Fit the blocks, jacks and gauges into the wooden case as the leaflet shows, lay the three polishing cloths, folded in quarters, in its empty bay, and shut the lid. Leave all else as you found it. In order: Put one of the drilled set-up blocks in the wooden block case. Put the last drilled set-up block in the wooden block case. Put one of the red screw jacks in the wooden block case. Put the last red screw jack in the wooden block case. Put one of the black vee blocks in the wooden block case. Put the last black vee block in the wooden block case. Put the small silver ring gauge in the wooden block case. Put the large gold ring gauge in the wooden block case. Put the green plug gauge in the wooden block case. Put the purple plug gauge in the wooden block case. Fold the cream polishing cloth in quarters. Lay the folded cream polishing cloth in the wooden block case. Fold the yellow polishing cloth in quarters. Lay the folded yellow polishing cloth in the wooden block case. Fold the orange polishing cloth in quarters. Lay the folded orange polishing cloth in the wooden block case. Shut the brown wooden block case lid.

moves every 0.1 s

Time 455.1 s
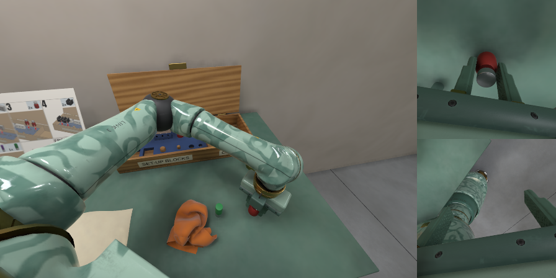C543 R588564249499600499590500457110e629523191 L535615299500600500577500436031e471549329 E526543

L500475499e499486502
L500474501499499500500
L496471509500497500500
L492469517500494500500
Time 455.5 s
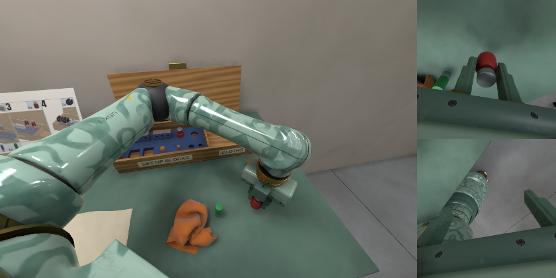C543 R588564248499600499590500457110e629523191 L534604300500600500578500438031e469542330 E526543

L490468521500493500500
L488470523500492500500
L482482529500489500500
L475493537500487500500
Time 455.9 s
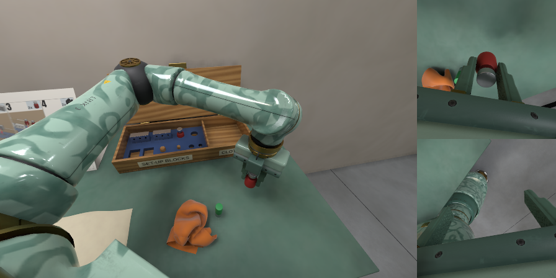C543 R588564249499600499590500457110e629523191 L529593311501600500586499448031e459533332 E526543

L471499541500486500500
L470500541500485500500e465504503
L471500540500485500500
L471500539500485501500
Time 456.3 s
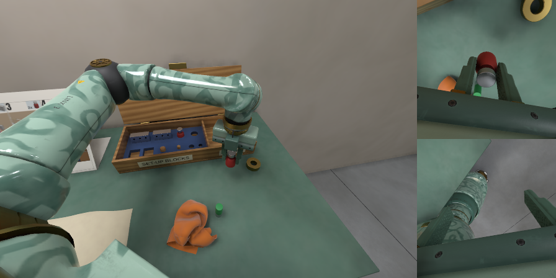C543 R588564248499600499590500457110e629523191 L516593329501600499595498468031e444534333 E526543

L471499540500485501500
L472499540501486500500
L471500540501486500500
L471500540500485500500
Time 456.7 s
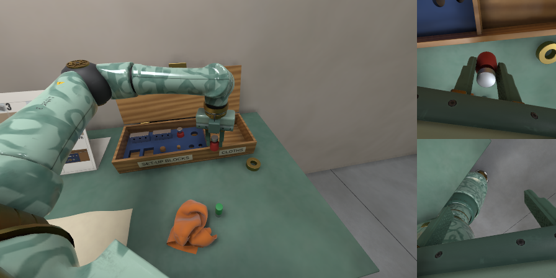C543 R588564248499600499590500457110e629523191 L504593346501600499599499490031e433535332 E526543

L471499540500485500500
L471499540501485500500
L471499540501485500500
L473500539500486500500
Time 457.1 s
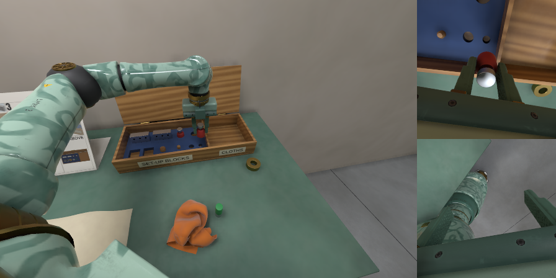C543 R588564248499600499590500457110e629523191 L491593364502600499599498513031e427536331 E526543

L480505535500492500500
L487510532
L491512530501500500500
L493512527
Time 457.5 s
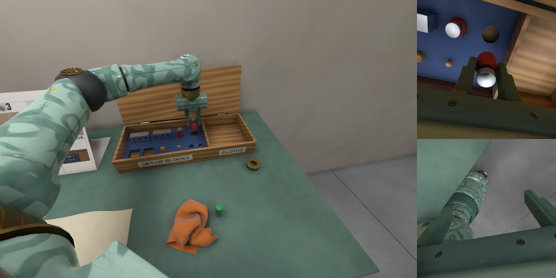C543 R588564248499600499590500457110e629523191 L484597379502600499598498520031e429539332 E526543

L496515517
L499518507
L501519503
L501517501
